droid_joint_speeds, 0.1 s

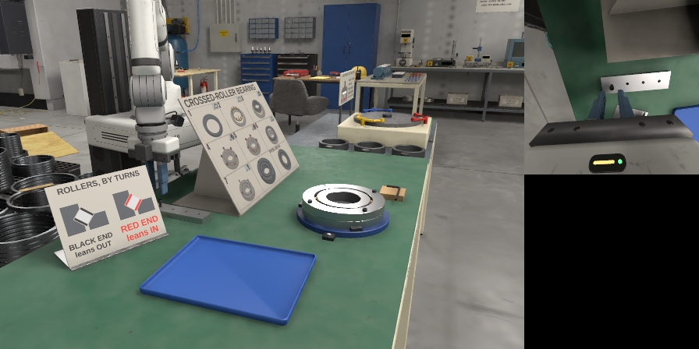R joints 44 33 139 1 8 -145, 305 -237 64, 0 0 -100, 98 18 0, 22. Torso joints 603. Base. Camera 1012 -834 389, -54 78 -31, 83 56 -1

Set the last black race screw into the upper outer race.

[-0.02, 0.17, -0.01, 0.02, -0.16, 0.00, 0.80, 0.000, 0.000, 0.000, 0.00]
